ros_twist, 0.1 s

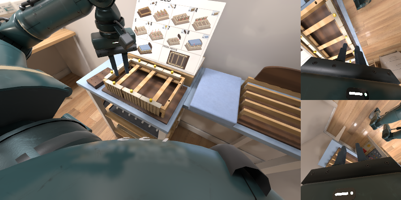R 335 -386 224, 2 1 -100, -77 64 -1, 30. L 324 296 207, 0 0 -100, -79 62 0, 24. Base. Head 31 52. Camera 93 39 461, 53 32 -78, 52 -85 0

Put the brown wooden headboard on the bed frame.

right_twist: {linear: {x: -0.004, y: -0.007, z: 0.001}, angular: {x: -0.02, y: 0.02, z: -0.02}}
right_gripper: {position: 0.030}
left_twist: {linear: {x: 0.000, y: 0.000, z: 0.000}, angular: {x: 0.00, y: 0.00, z: 0.00}}
left_gripper: {position: 0.024}
cmd_vel: {linear: {x: 0.000, y: 0.000}, angular: {z: 0.00}}
head: {pan: 0.00, tilt: 0.00}
